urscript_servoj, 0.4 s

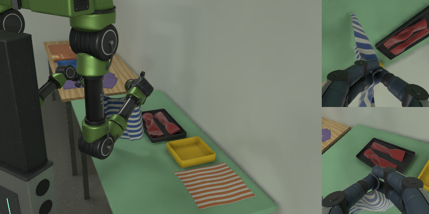R joints -2 -9 123 57 -67 71, 559 -93 348, 79 21 -57, 10 -97 -22, 0, tips 0 -5 146, 12 4 148, -12 3 147. L joints -2 -13 125 15 -47 -162, 521 122 296, 39 -46 -80, 92 20 34, 0, tips 0 5 146, 12 -3 147, -12 -5 147. Torso joints 840. Base. Camera -763 -940 1014, 79 44 -43, 50 -87 3
servoj([-0.0369, -0.1539, 2.1458, 0.9875, -1.1629, 1.2416]) # right
rq_move(255) # right
set_thumb([0.000, -0.005, 0.146]) # right
set_index([0.012, 0.004, 0.148]) # right
set_middle([-0.012, 0.003, 0.147]) # right
servoj([-0.0391, -0.2202, 2.1743, 0.2599, -0.8125, -2.8289]) # left
rq_move(255) # left
set_thumb([0.000, 0.005, 0.146]) # left
set_index([0.012, -0.003, 0.147]) # left
set_middle([-0.012, -0.005, 0.147]) # left
set_torso([0.840])
set_base([0.000, 0.000, 0.0000])

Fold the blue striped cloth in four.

servoj([0.0088, -0.1704, 2.1160, 1.1373, -1.0276, 1.4468]) # right
set_thumb([0.000, 0.013, 0.136]) # right
set_index([0.012, -0.012, 0.140]) # right
set_middle([-0.012, -0.011, 0.140]) # right
servoj([-0.0668, -0.2200, 2.1988, 0.1894, -0.7794, -2.8341]) # left
set_thumb([0.000, -0.013, 0.136]) # left
set_index([0.012, 0.011, 0.140]) # left
set_middle([-0.012, 0.010, 0.140]) # left
set_base([0.000, 0.000, 0.0005])
